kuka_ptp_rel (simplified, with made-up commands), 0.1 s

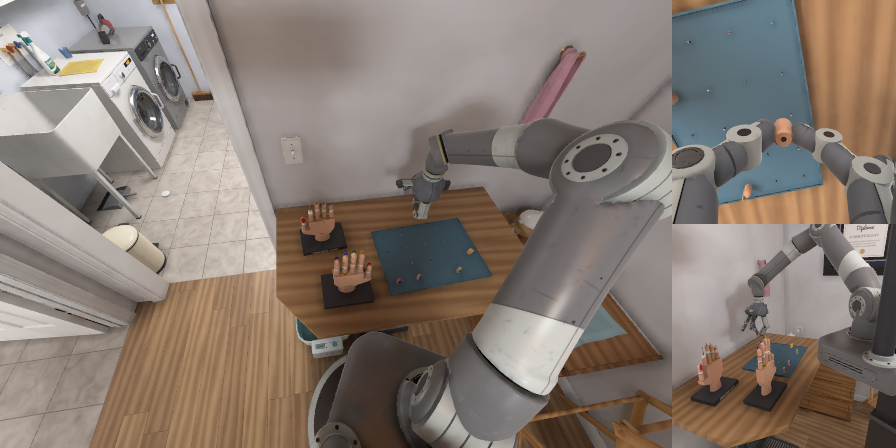R joints 18 42 38 96 -48 59 2, 643 101 186, 5 1 -100, 96 27 5, 10, tips 0 -19 175, 30 107 171, 0 15 177, -30 97 175. Torso joints 859. Base. Head 20 54. Camera 9 182 879, 55 20 -81, 34 -94 0

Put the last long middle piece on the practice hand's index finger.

PTP_REL {A1 -1.69, A2 -1.31, A3 0.47, A4 0.53, A5 0.26, A6 0.96, A7 1.00}
GRIP(0.0)
SET_thumb({thumb_x 0.0, thumb_y -1.7, thumb_z 0.4})
SET_middle({middle_x 0.0, middle_y 1.0, middle_z 0.5})
SET_ring({ring_x 0.0, ring_y -1.2, ring_z 0.5})
